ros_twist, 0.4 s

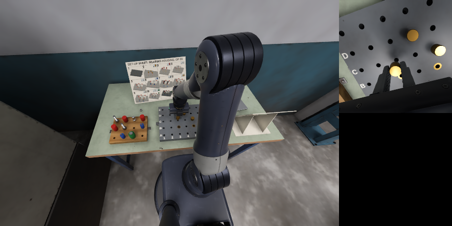R 407 59 76, 0 0 -100, -1 -100 0, 24. Base. Head -5 55. Camera 13 147 695, 57 -5 -82, -8 -100 0

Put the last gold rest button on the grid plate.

twist: {linear: {x: 0.002, y: -0.008, z: -0.017}, angular: {x: 0.00, y: 0.01, z: 0.00}}
gripper: {position: 0.000}
cmd_vel: {linear: {x: 0.000, y: 0.000}, angular: {z: 0.000}}
head: {pan: 0.00, tilt: 0.00}
